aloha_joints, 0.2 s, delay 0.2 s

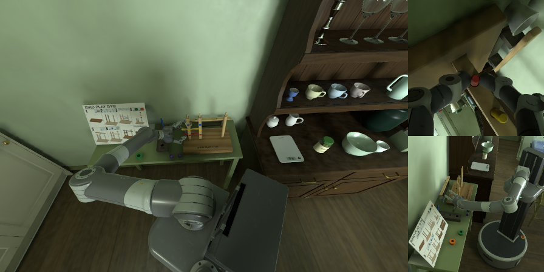R joints -24 94 -65 99 16 46 32, 414 -424 867, -46 -73 -50, 44 -68 59, 10, tips 0 -19 175, 30 99 175, 0 14 177, -30 95 176. Torso joints 829. Base. Head -62 52. Camera -25 90 1691, 29 -54 -79, -88 -47 0
[-0.411, 1.646, -1.138, 1.722, 0.277, 0.801, 0.564, 0.06, 0.000, -0.019, 0.175, 0.030, 0.099, 0.175, 0.000, 0.014, 0.177, -0.030, 0.095, 0.176, 0.829, 0.000, 0.000, 0.000, -1.082, 0.909]

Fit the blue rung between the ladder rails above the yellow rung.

[-0.427, 1.628, -1.165, 1.671, 0.271, 0.908, 0.611, 0.19, 0.000, -0.029, 0.175, 0.030, 0.113, 0.166, 0.000, 0.025, 0.178, -0.030, 0.112, 0.166, 0.829, 0.000, 0.000, 0.000, -1.081, 0.909]
